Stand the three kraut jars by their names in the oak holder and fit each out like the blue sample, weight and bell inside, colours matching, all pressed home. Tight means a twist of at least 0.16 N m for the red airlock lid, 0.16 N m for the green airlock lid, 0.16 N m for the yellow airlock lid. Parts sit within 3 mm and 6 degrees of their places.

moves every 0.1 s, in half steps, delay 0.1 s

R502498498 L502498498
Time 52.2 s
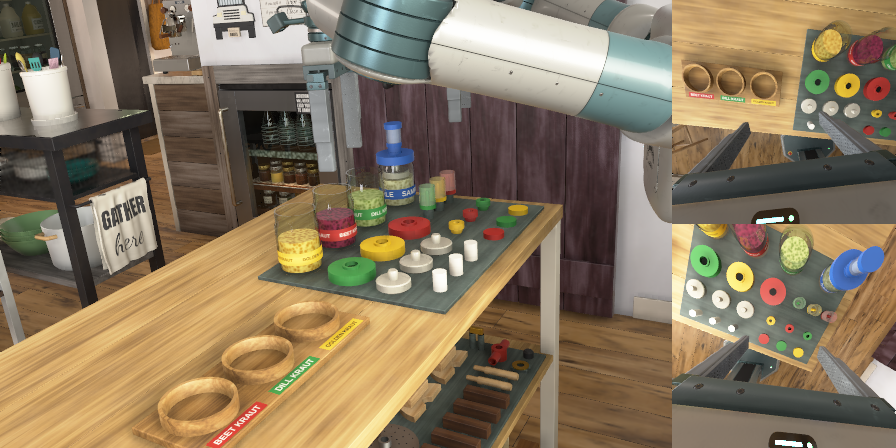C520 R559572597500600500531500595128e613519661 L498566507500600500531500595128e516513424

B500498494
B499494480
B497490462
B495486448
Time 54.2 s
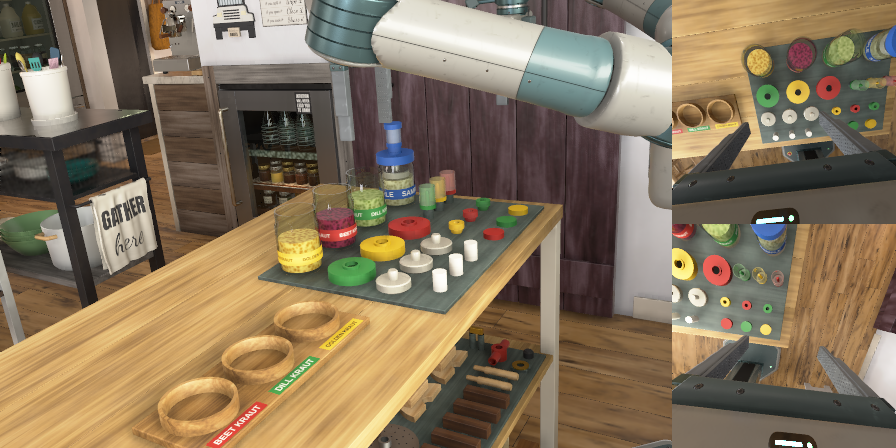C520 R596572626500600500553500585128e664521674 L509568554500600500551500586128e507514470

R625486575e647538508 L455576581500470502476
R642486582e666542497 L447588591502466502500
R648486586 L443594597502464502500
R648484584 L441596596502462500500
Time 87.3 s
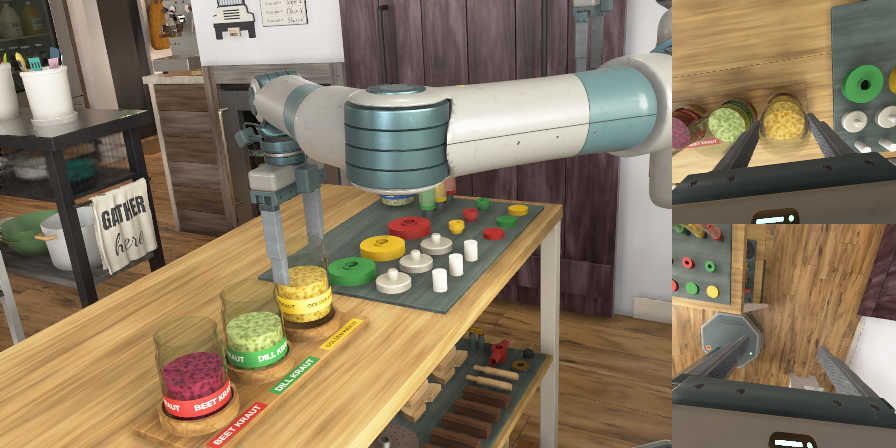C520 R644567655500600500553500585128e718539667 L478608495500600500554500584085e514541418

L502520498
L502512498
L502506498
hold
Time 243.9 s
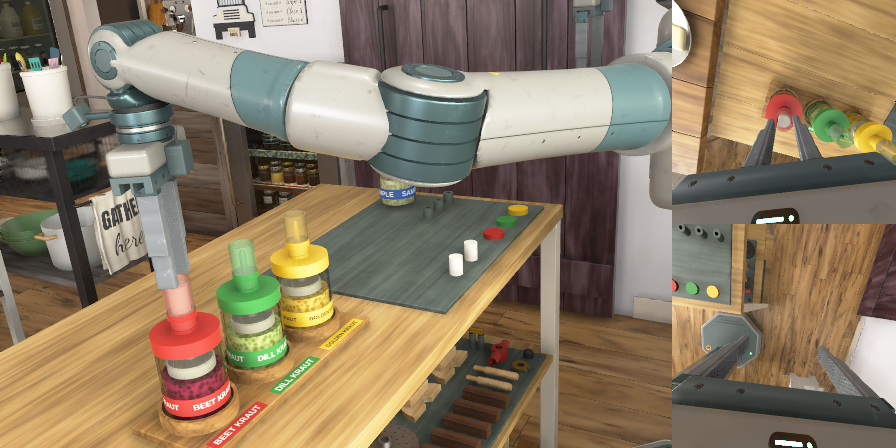C520 R644567655500600500553500585128e718539667 L445583443500600500512500599033e520535409

hold
hold
L509470506500502500500
L521446517500504500507
L550438545500506500500
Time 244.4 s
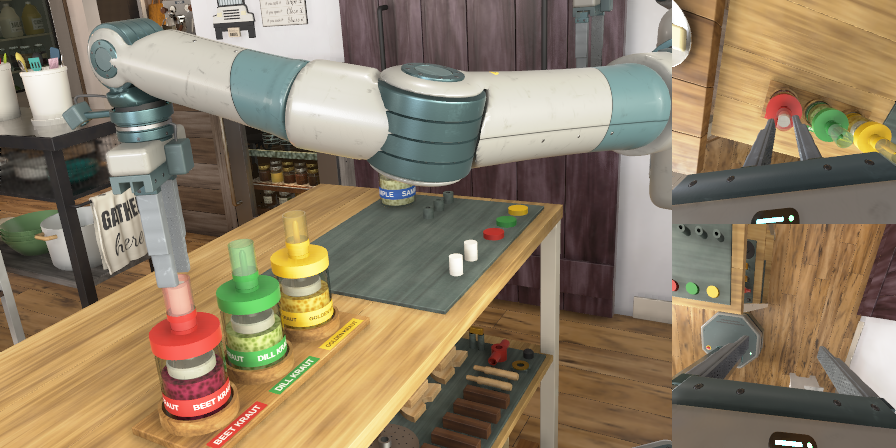C520 R644567655500600500553500585128e718539667 L445580444500600500512500599037e520534410

L581452572500506500500e513486484
L604482591500508500500e515496479
L614508599500510500500e515502479
L617532604500510498500
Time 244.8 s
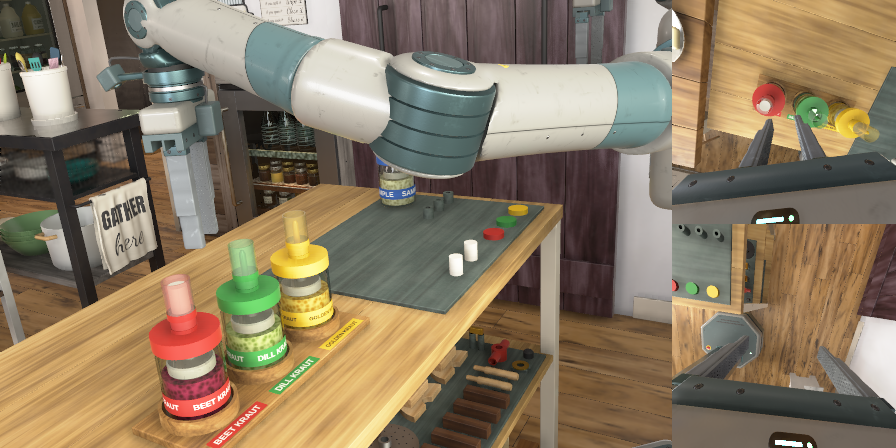C520 R644567655500600500553500585128e718539667 L458574455499600500516500599040e523533406

L617546604500510498500
L616556601502508498500
L614560601502510498500
L614562601503510496500
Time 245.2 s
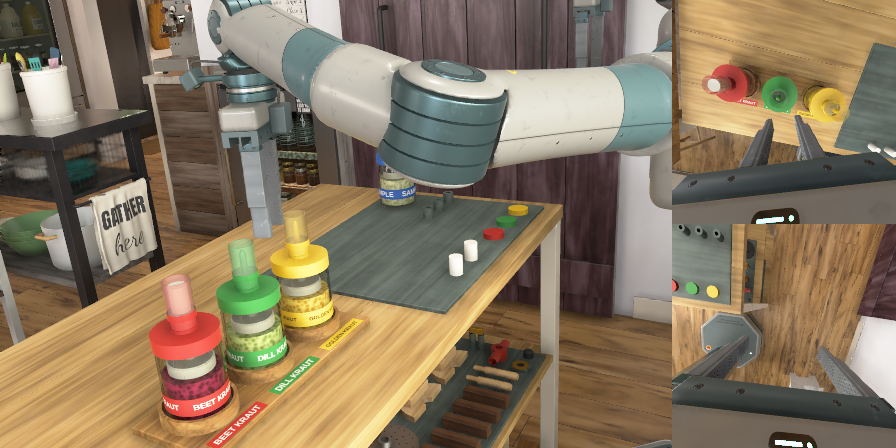C520 R644567655500600500553500585128e718539667 L477581473499600499522501598040e523535405

L614562601503510496500e480504527
L612564601503508496500
L612564599500508498500
L614564601500510498500
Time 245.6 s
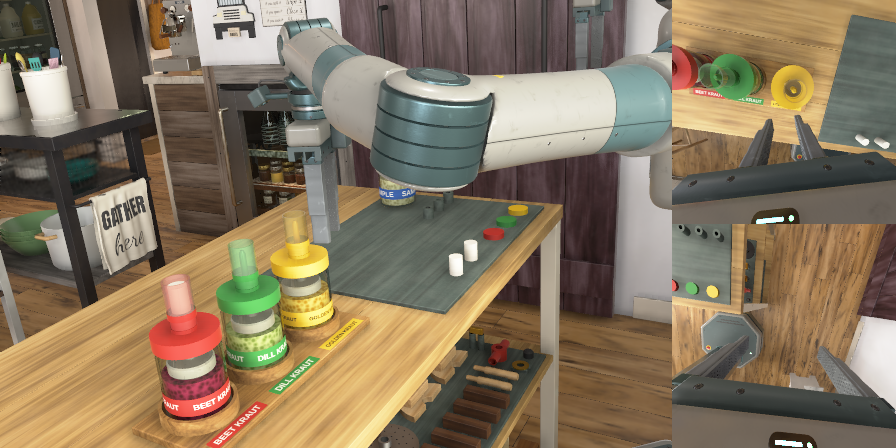C520 R644567655500600500553500585128e718539667 L495592490499600500527501596040e519536411

L614564601502510498500
L612564601502510498500e453506588
L612564599502510498500e452506602
L612562599502510498500e452506615
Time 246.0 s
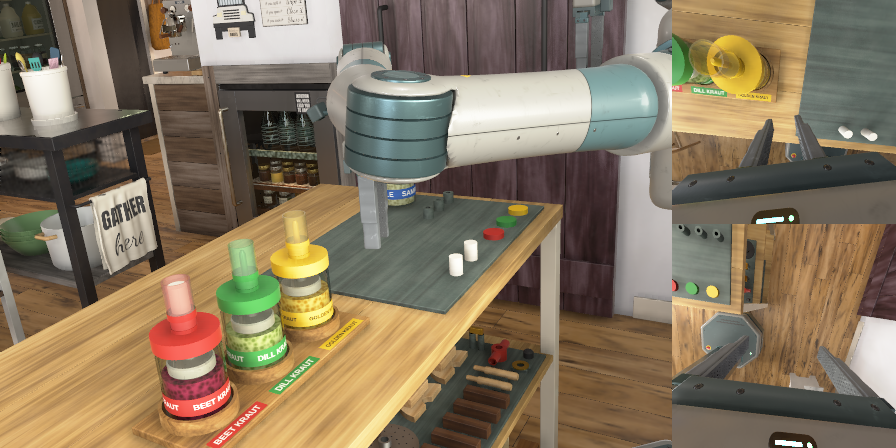C520 R644567655500600500553500585128e718539667 L513603507499600499532501595040e511537425

L612564599502510498500
L612562599502510498500
L609562596501508496500
L595554583500508498500
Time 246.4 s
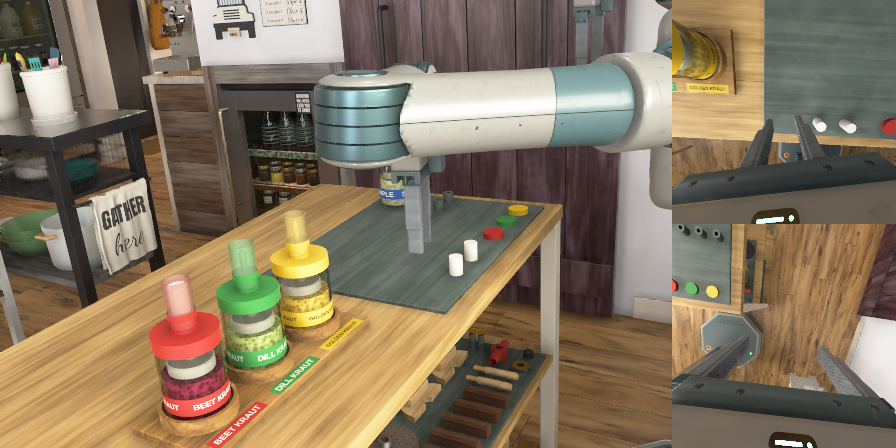C520 R644567655500600500553500585128e718539667 L532614524499600499538501593040e504540448

L578542567502506498500e485524613
L551526541
hold
hold
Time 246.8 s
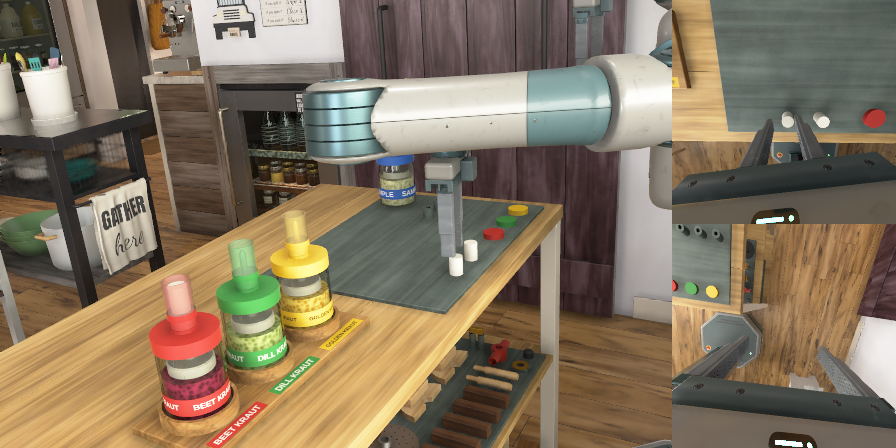C520 R644567655500600500553500585128e718539667 L544620535499600500540501591040e502543463

hold
hold
hold
hold
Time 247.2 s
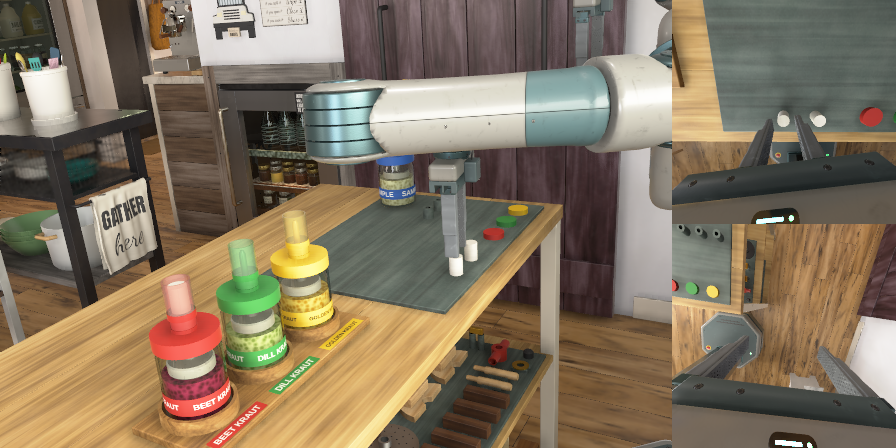C520 R644567655500600500553500585128e718539667 L544621535500600500540500591040e502543462

hold
L499498496
hold
hold
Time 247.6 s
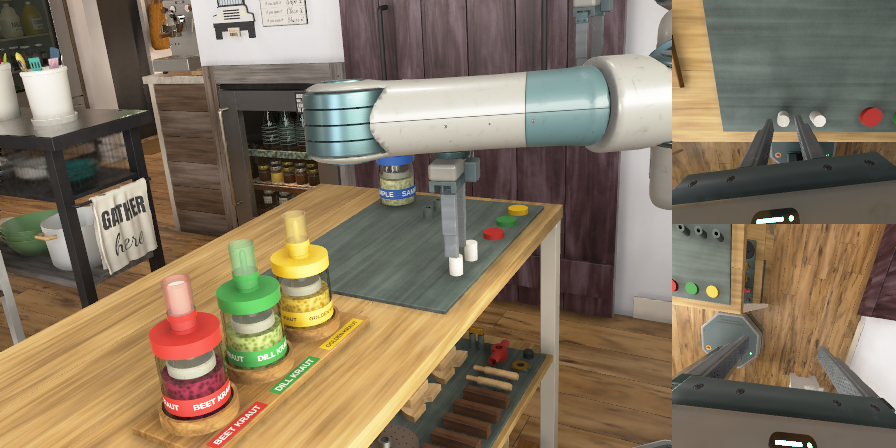C520 R644567655500600500553500585128e718539667 L544621535500600500541500591040e502543462

hold
L499510496
L499520496
L499522496
L501516496
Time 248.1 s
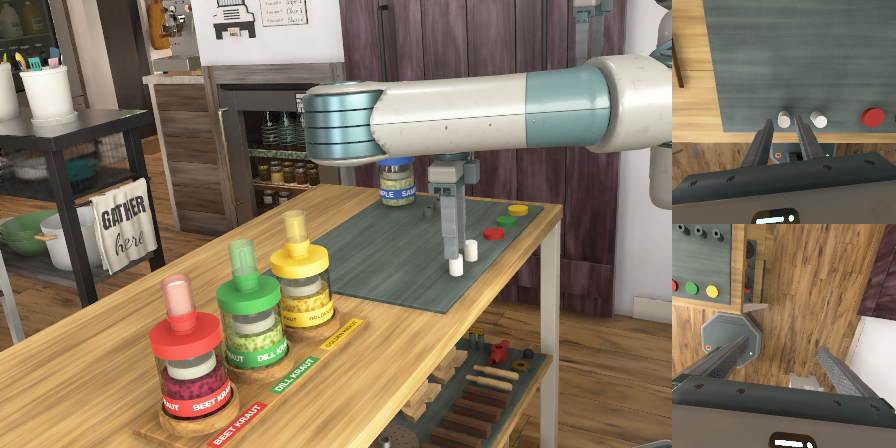C520 R644567655500600500553500585128e718540667 L544623535500600500541500591040e502545462

L500508498
L500504498500500500474
hold
hold
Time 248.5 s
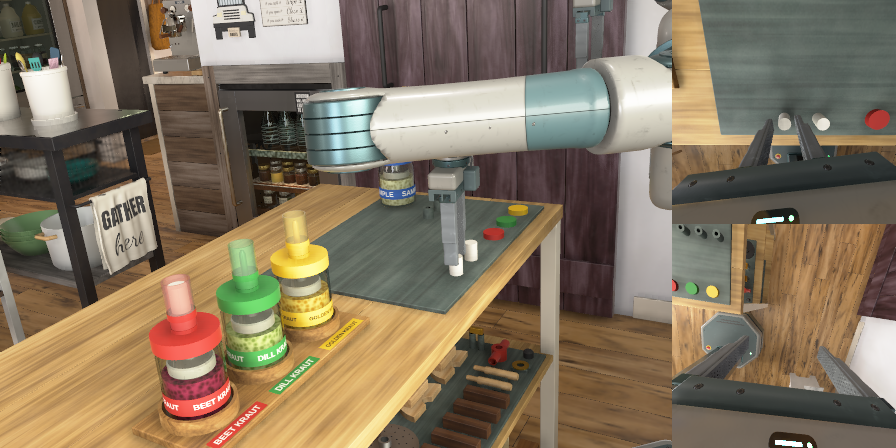C520 R644567655500600500553500585128e718539667 L544624535500600500541500591023e502546462

hold
L501494496
L499470496
L493440493
L481404484
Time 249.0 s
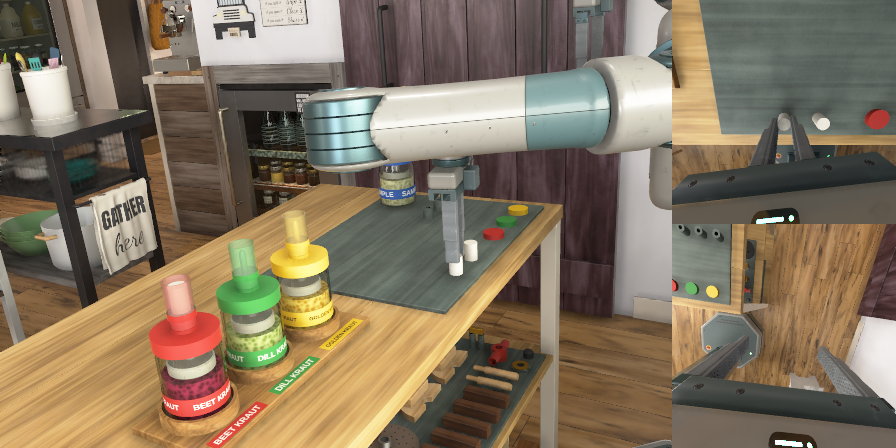C520 R644567655500600500553500585128e718540667 L544622534500600500541500591022e502543461

L467378471e511426445
L448370457e518424424
L434374444e523436407
L418388432e529454400
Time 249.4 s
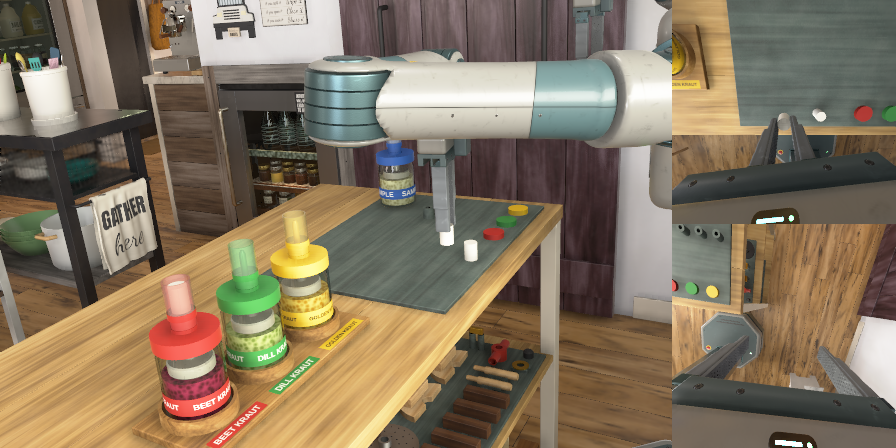C520 R644567655500600500553500585128e718539667 L537603530500600500541500591022e504531449

L407400424e532470396
L399414416e535480399
L393424413
L390434408
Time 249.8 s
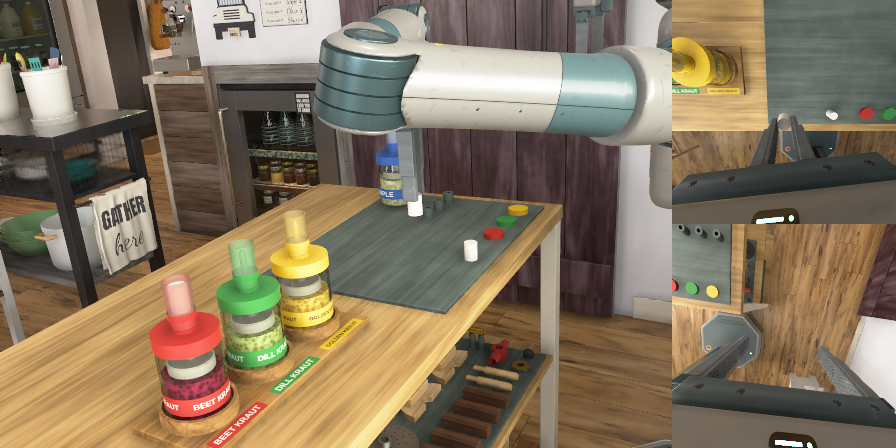C520 R644567655500600500553500585128e718539667 L522586517501600501541499591022e510527431

L386440407
L385446405
L383450404e527502446
L383454404
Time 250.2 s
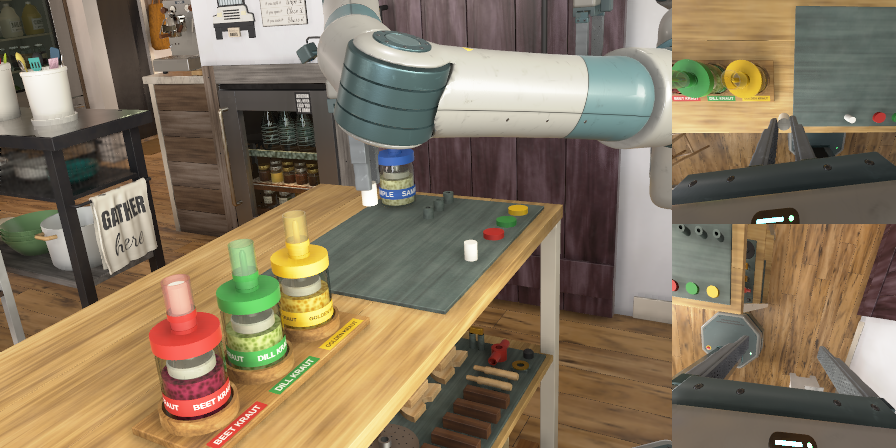C520 R644567655500600500553500585128e718539667 L502576502501600501541499591022e516529419

L381456404
L381462404
L379468404
L379484404e503498495
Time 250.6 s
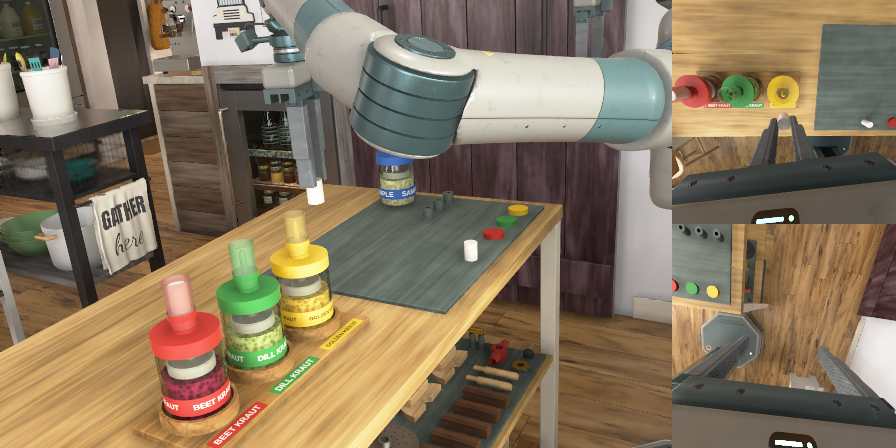C520 R644567655500600500553500585128e718539667 L482568486501600501541498591022e519529413

L384502407
L407528426
L435546448
L465542472
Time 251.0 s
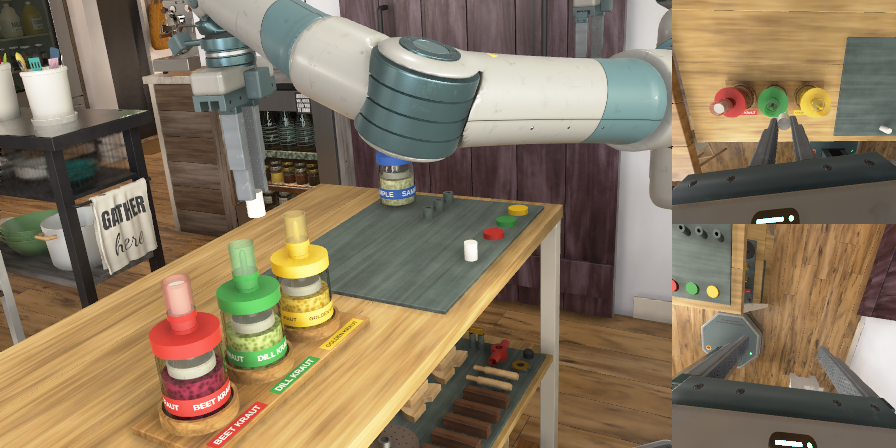C520 R644567655500600500553500585128e718539667 L465569471501600501541498591022e519531412

hold
hold
hold
hold
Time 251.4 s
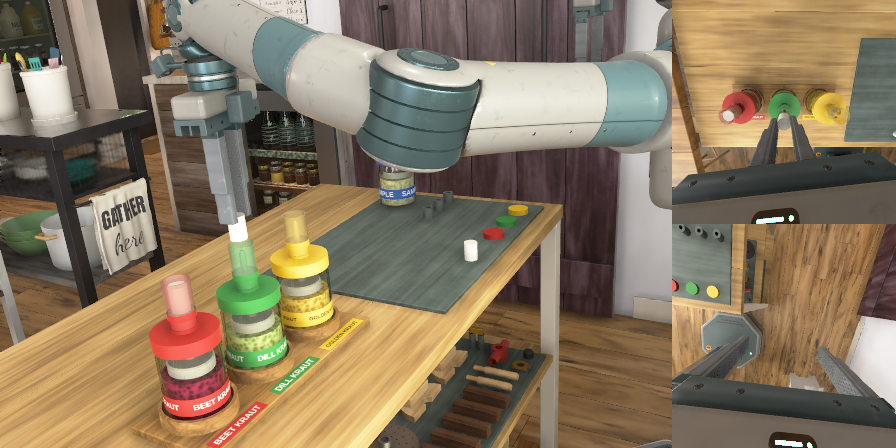C520 R644567655500600500553500585128e718539667 L461574469500600500541500591022e519532412

hold
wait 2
L504498501
hold
hold
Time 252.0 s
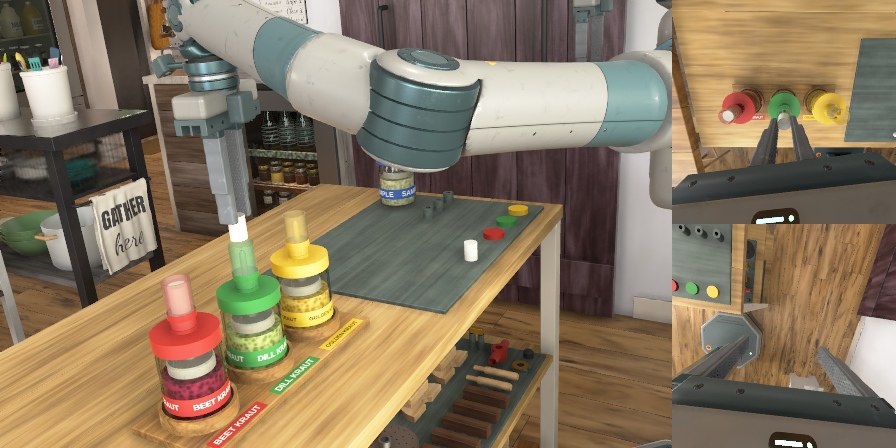C520 R644567655500600500553500585128e718539667 L461574469500600500541500591022e519532412

L502498500
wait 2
L502504498
L503510496
L503524496
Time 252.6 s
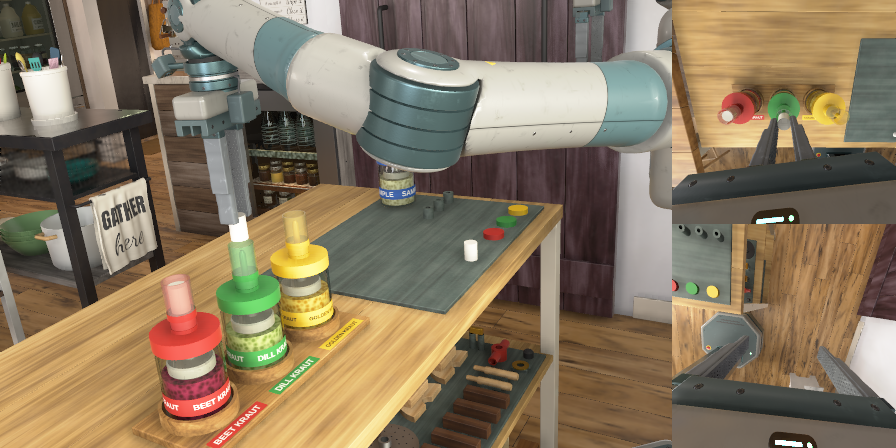C520 R644567655500600500553500585128e718539667 L461575470500600500541500591022e519532412

L502536498
L502540498
L502534498
L502522500
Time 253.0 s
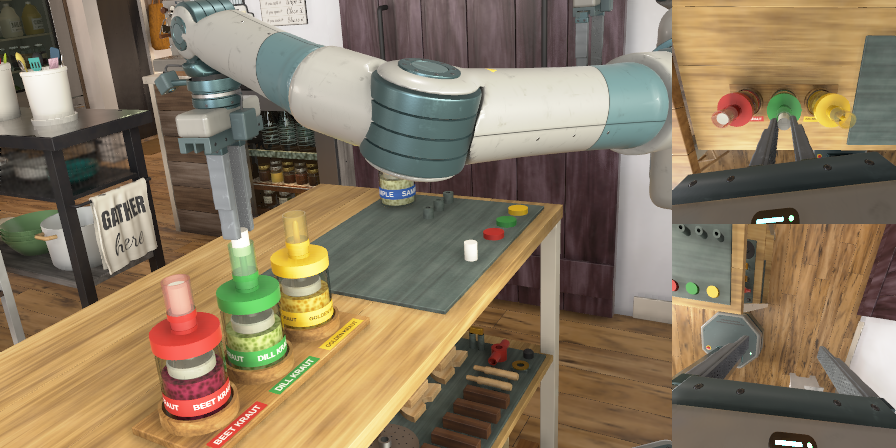C520 R644567655500600500553500585128e718539667 L461581469500600500540500591022e519534411

L502512500
hold
L500500498500500500511
hold
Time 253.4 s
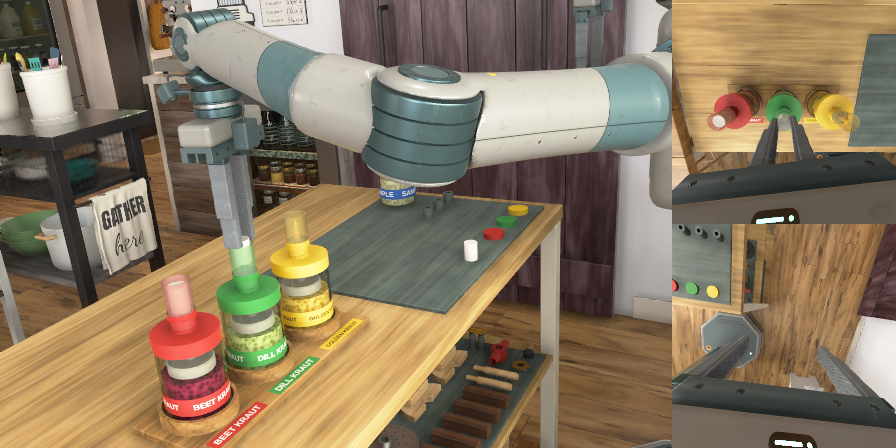C520 R644567655500600500553500585128e718539667 L461583469500600500541500591028e519535410

hold
hold
L502496500
hold
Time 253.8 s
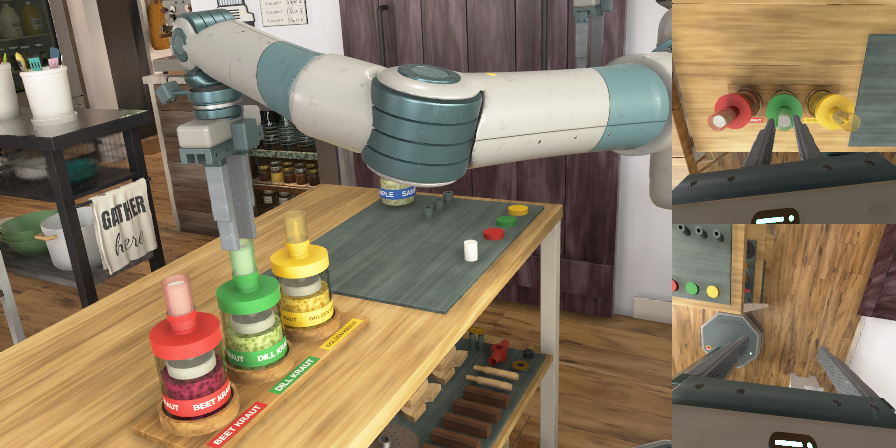C520 R644567655500600500553500585128e718539667 L461583469500600500541500591033e519535410

hold
hold
L509470506
L523444517500502500507
L554436544500504500500
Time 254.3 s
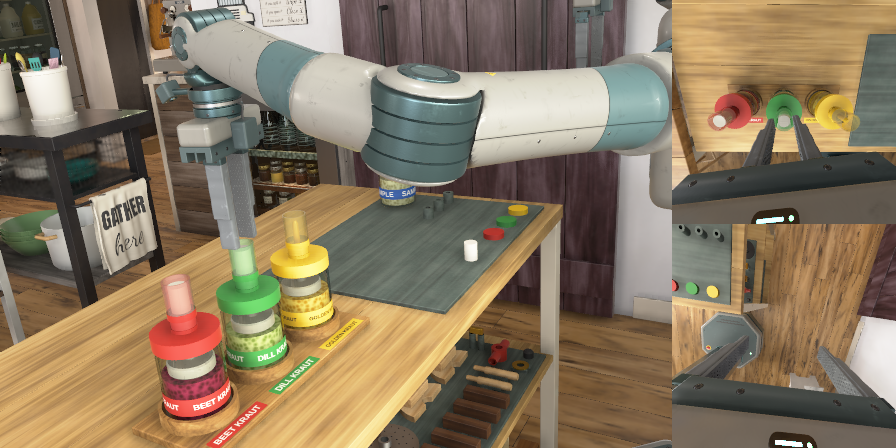C520 R644567655500600500553500585128e718539667 L462580470500600500540500591036e519534411

L587450571500504500500e495478513
L610480592500506500500e492482517
L620506600e490488520
L622530603500506500500e484496527
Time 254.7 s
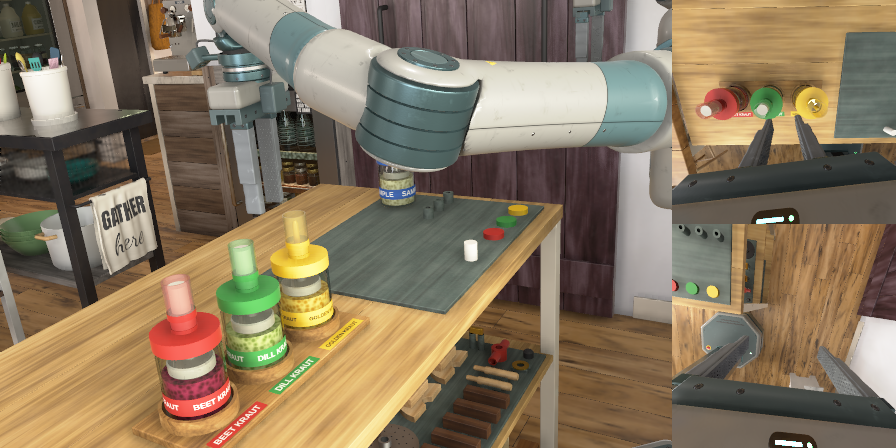C520 R644567655500600500553500585128e718539667 L476573482499600500543500590040e518531413

L622544601e481498535
L622552601500506498500
L620558600
L620560600503506496500
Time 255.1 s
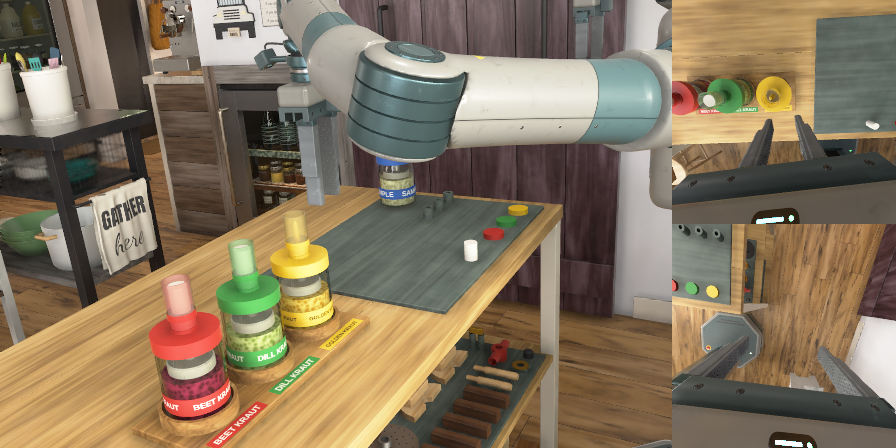C520 R644567655500600500553500585128e718539667 L496580499499600499546501589040e515531420

L620560600e464504576
L621560598503506496500e463502590
L621562598500506498500e461498608
L621564598500506498500
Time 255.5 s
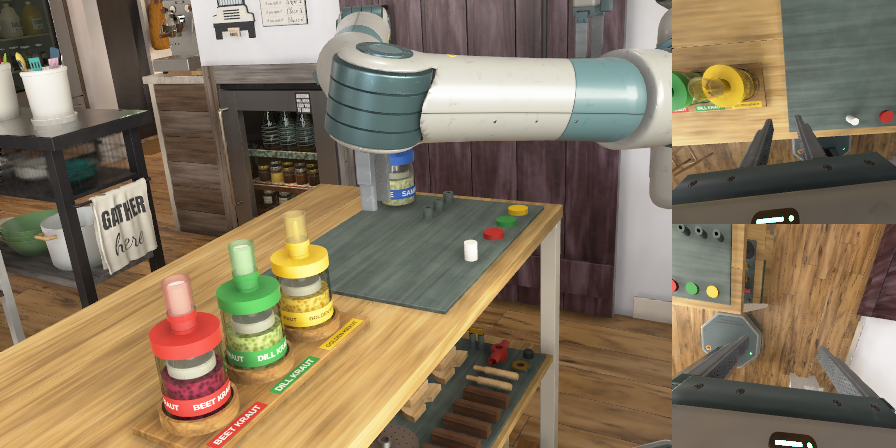C520 R644567655500600500553500585128e718539667 L515590516499600500548501588040e508531435

L618566600
L617568598502504498500
L615570595502506498500e478524649
L612578592
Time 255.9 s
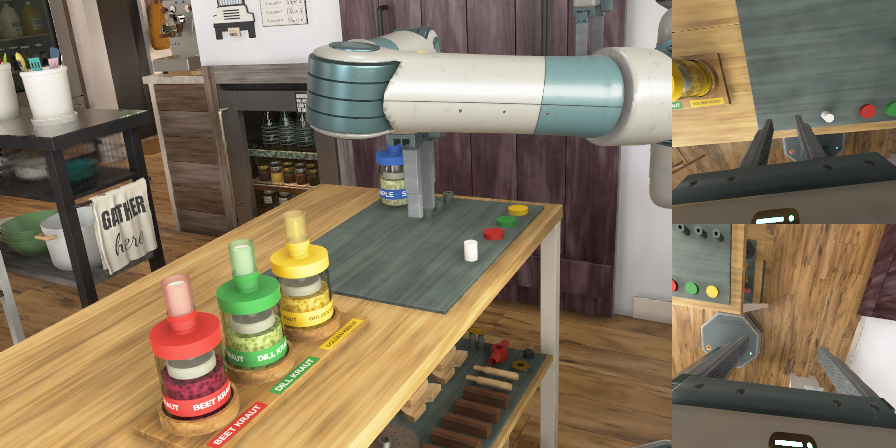C520 R644567655500600500553500585128e718539667 L535602533499600499551501586040e503533458

L605582587502506498500
L584584568
L560576547502504498500
L534552523
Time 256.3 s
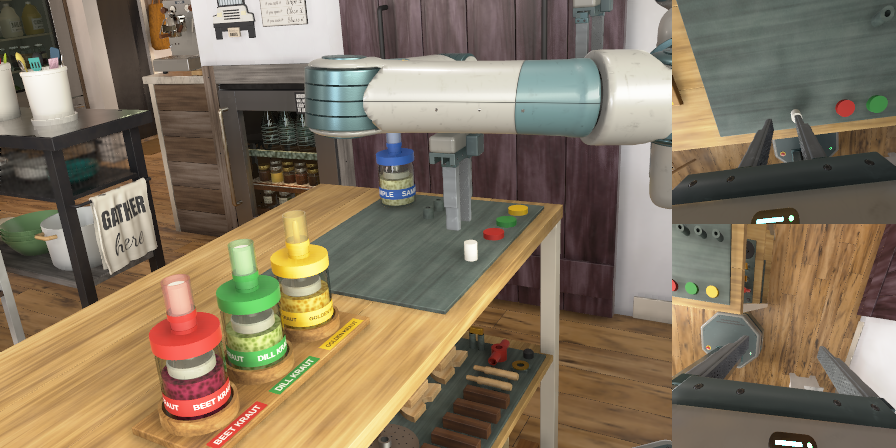C520 R644567655500600500553500585128e718539667 L551616547499600499553501585040e502541481

L514526509
hold
hold
hold
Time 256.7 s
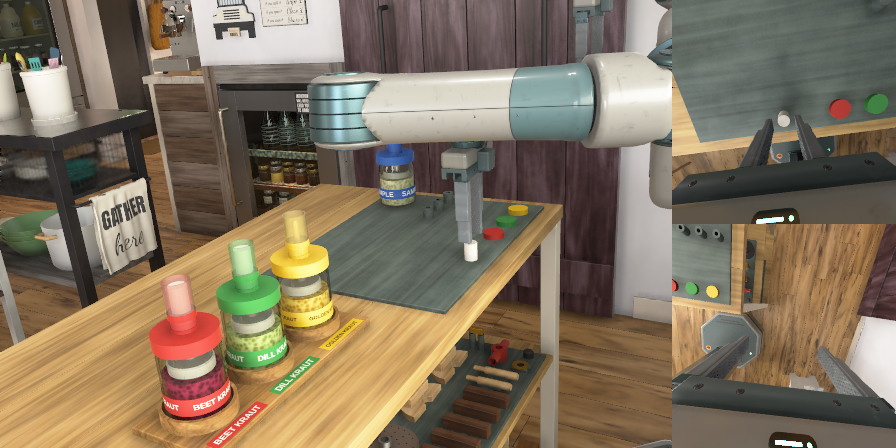C520 R644567655500600500553500585128e718539667 L554621550500600500554500584040e502544483

hold
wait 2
L499498496
hold
hold
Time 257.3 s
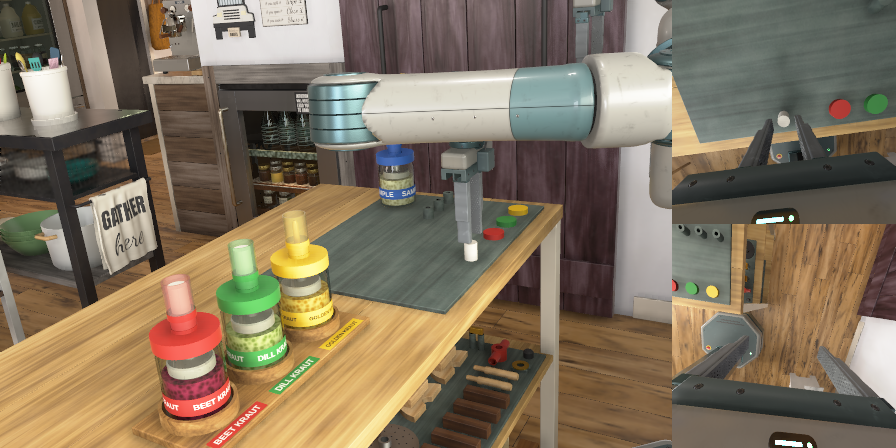C520 R644567655500600500553500585128e718539667 L554621550500600500554500584040e502544483

hold
L501510496
L501520496
L501522496
L500516498
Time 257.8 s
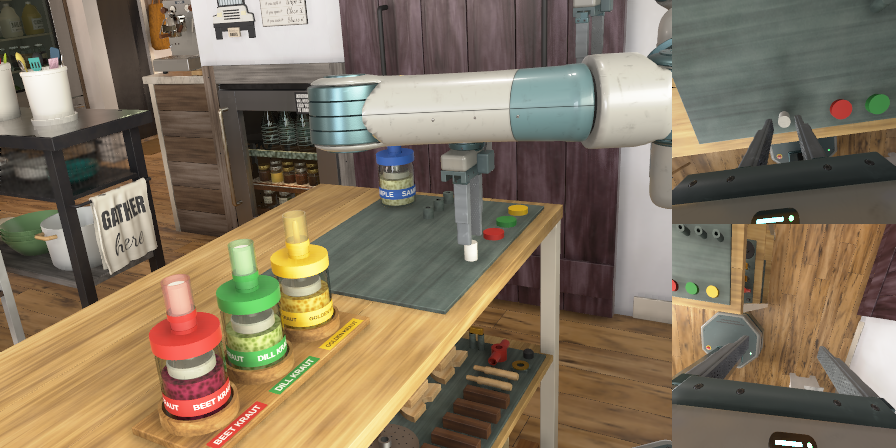C520 R644567655500600500553500585128e718539667 L553623549500600500554500584040e502546482

L500508498
L502504498500500500474
hold
hold
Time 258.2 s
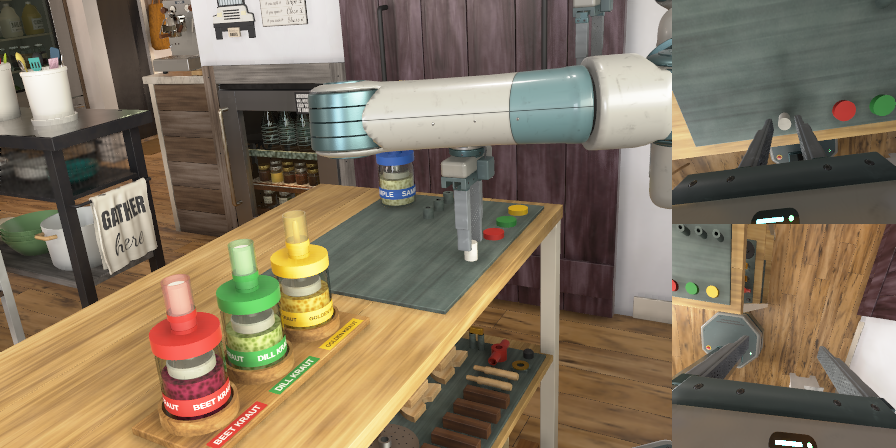C520 R644567655500600500553500585128e718539667 L554624549500600500554500584023e502546483

hold
L498494498
L499472496e501474496
L493440493
L483404484
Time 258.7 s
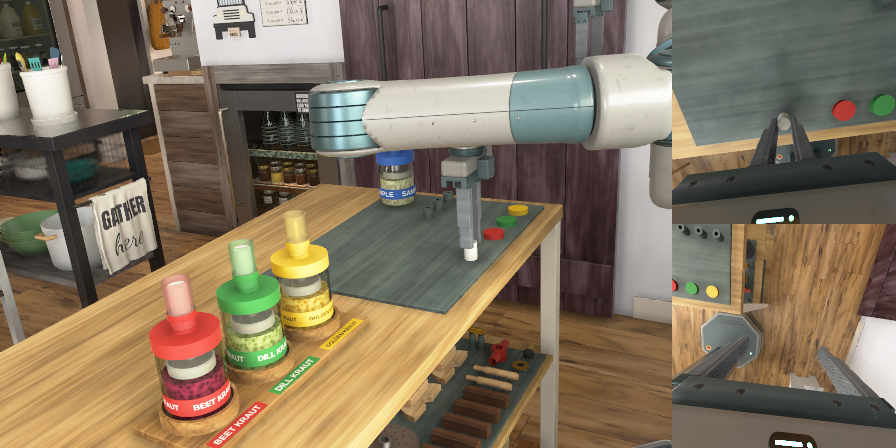C520 R644567655500600500553500585128e718540667 L553622549500600500554500584023e502543482

L466378475
L449372461
L431376447e507430407
L417390436e508446391
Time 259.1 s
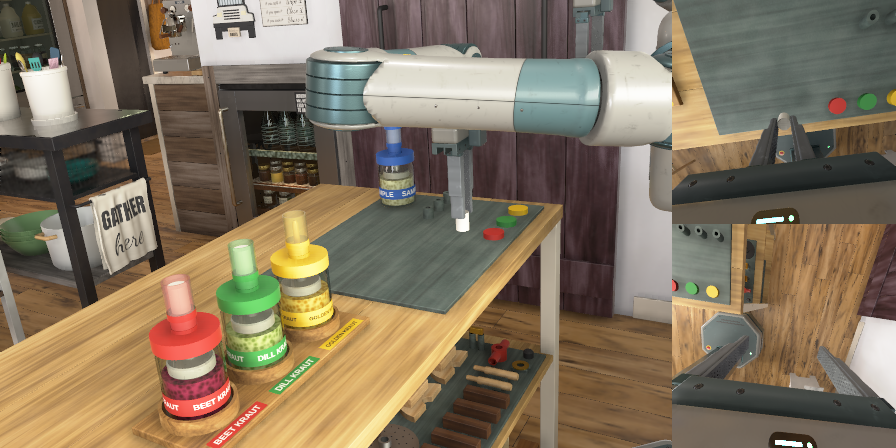C520 R644567655500600500553500585128e717540667 L547603545500600500554500584023e503531470

L407400428e512458382
L398416422e516476383
L390426418e519488388
L387436415e522496394
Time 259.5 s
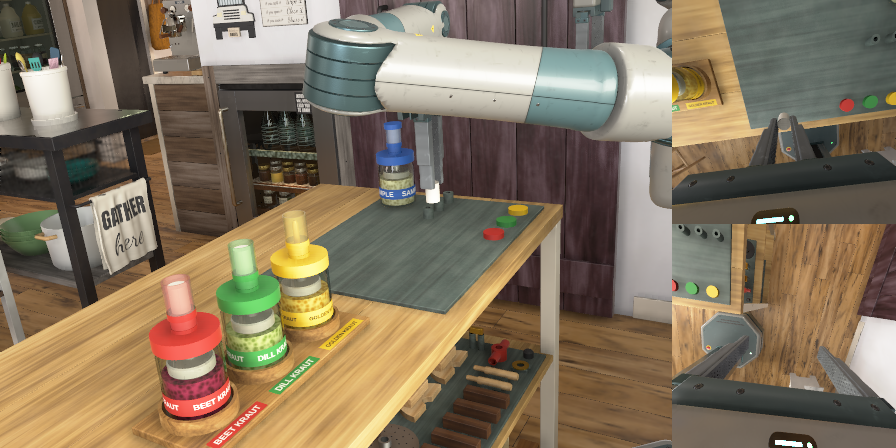C520 R644567655500600500553500585128e718539667 L531586533500600500554499584023e505525450

L383442415e524500405
L381448412e524504413
L379452412e524504423
L380458410
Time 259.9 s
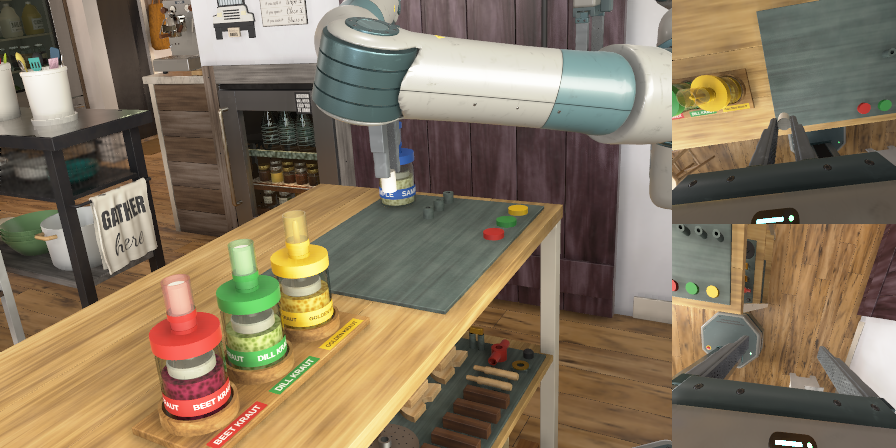C520 R644567655500600500553500585128e718539667 L511577519501600501554499584023e510526434

L378464409
L378472409
L381482412
L401504426
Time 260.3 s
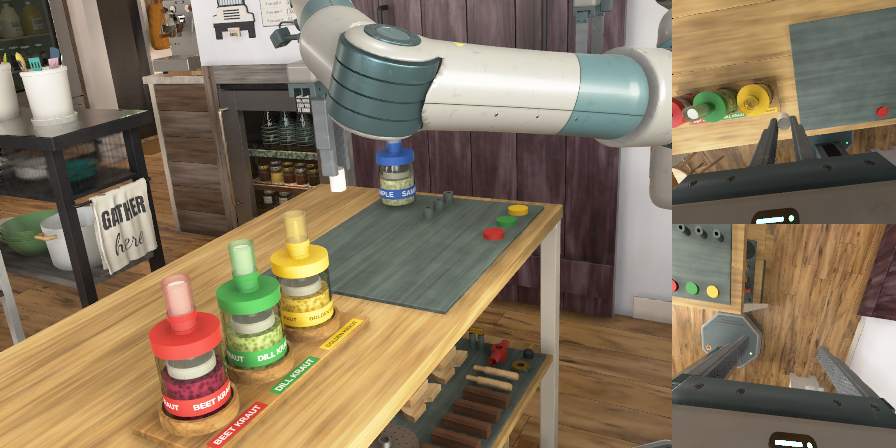C520 R644567655500600500553500585128e718539667 L491571504501600501554499584023e513528425

L425522446e506514481
L457526469e505508487
L480514486
L495504495
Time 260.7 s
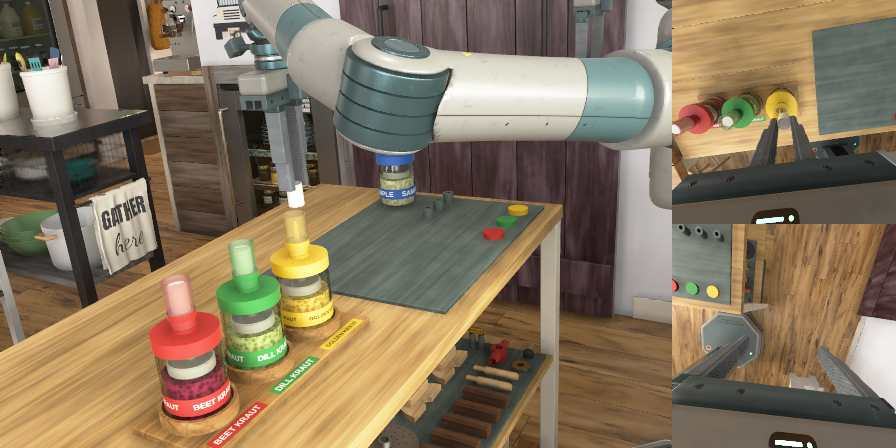C520 R644567655500600500553500585128e718539667 L479574495501600500554499584023e514529422

hold
hold
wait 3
L504498501
hold
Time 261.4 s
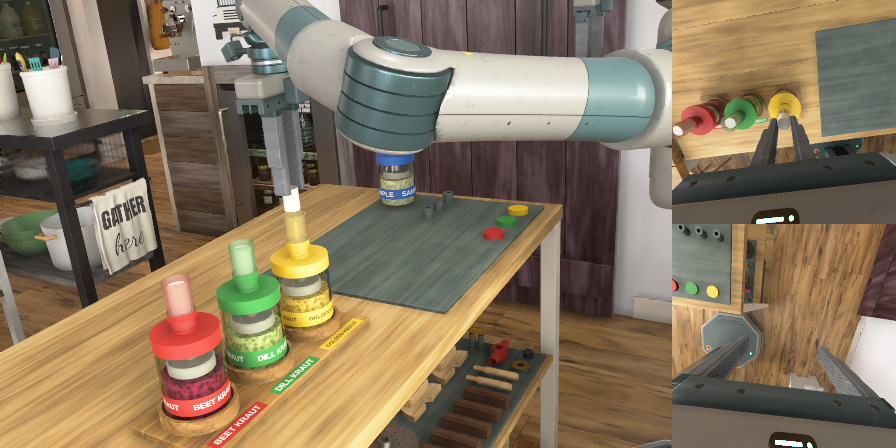C520 R644567655500600500553500585128e718539667 L478574495500600500554500584023e514529422

hold
hold
hold
L502504498
L502510498
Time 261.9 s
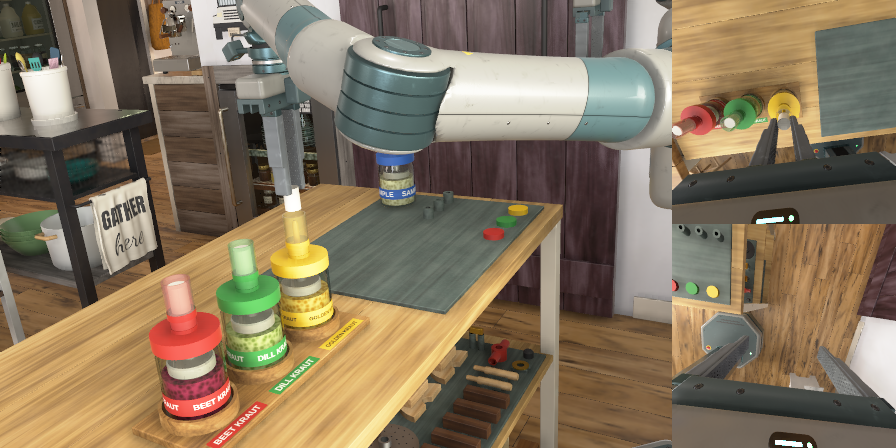C520 R644567655500600500553500585128e718539667 L478574496500600500554500584023e514529422

L500526498
L500536498
L500540498
L502536498
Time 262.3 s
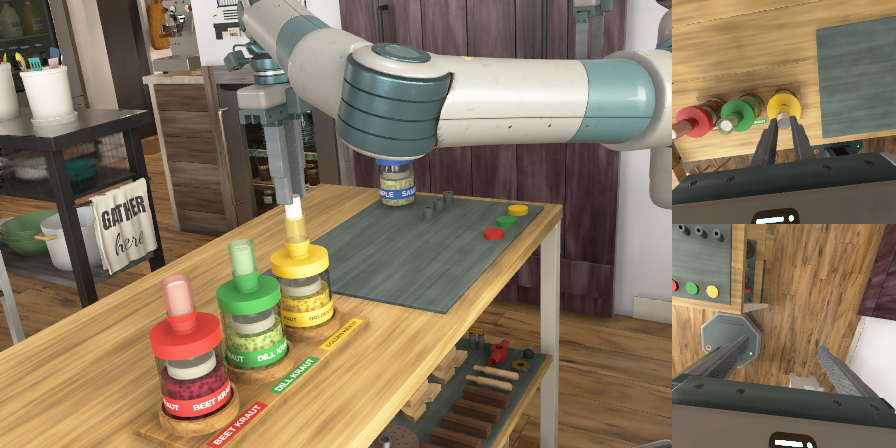C520 R644567655500600500553500585128e718539667 L478579496500600500554500584023e514532421

L502524498
hold
L500504498
L500500498500500500510
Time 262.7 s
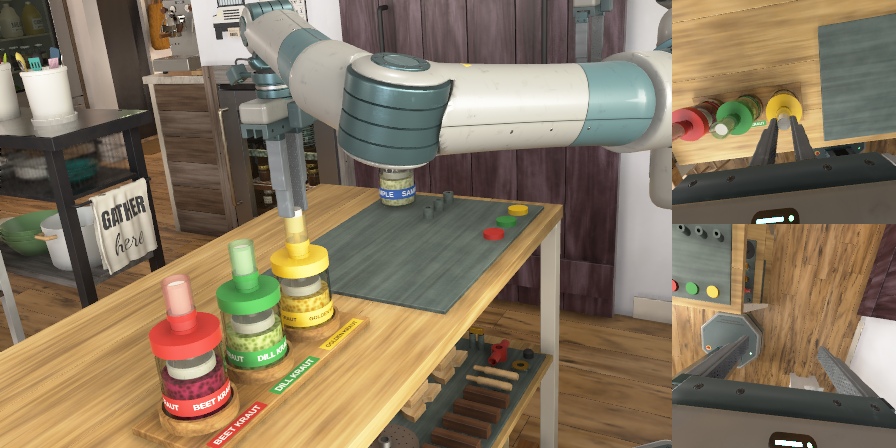C520 R644567655500600500553500585128e718539667 L478583496500600500554500584023e514533420

hold
L502498498
hold
hold
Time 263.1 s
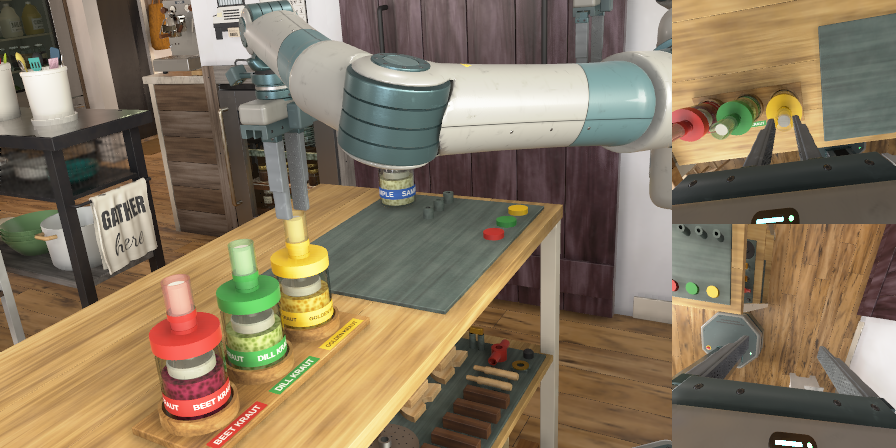C520 R644567655500600500553500585128e718539667 L478583496500600500554500584033e514533420

hold
L513476509500498500500
L530458523500494500525
L561460551500490500500
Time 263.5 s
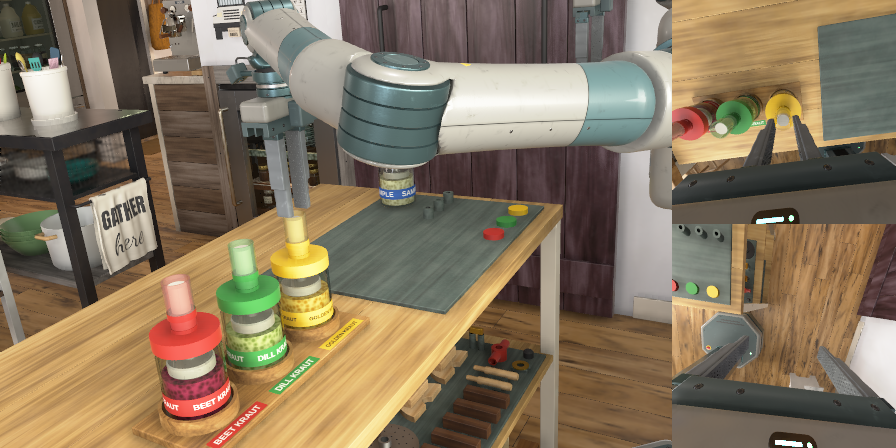C520 R644567655500600500553500585128e718539667 L480580497500600500553500585048e514532421

L589482573500488500500
L608512592500486500500e479486553
L615534595500486500500e477488561
L615548595500484500500
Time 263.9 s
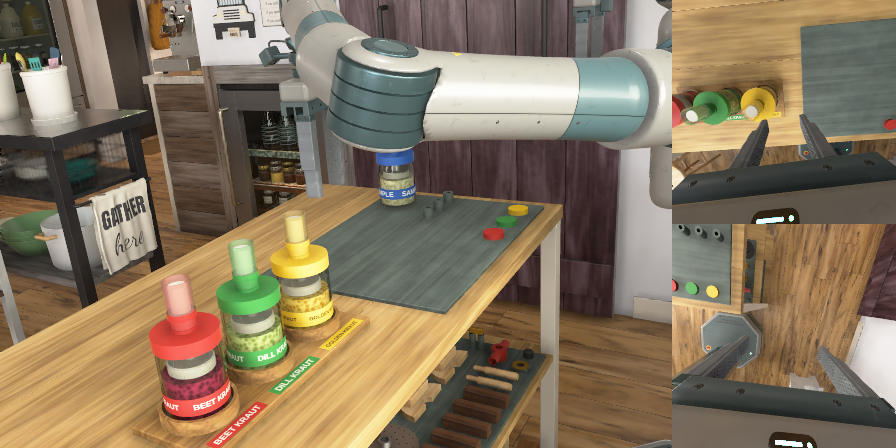C520 R644567655500600500553500585128e718539667 L496580511499600499546501589058e511529429

L615556595502484498500
L615562595502484498500
L614564593502486498500e472512596
L614566593500486498500e473510609
